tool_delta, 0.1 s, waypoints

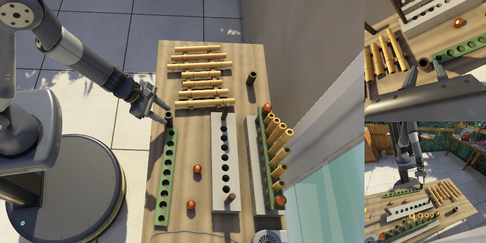R -36 847 451, 69 71 -16, -22 0 -98, 43. Base. Camera 903, 3 89 45, 100 -3 0

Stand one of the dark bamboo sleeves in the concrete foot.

R499500516499499500498 B500499500
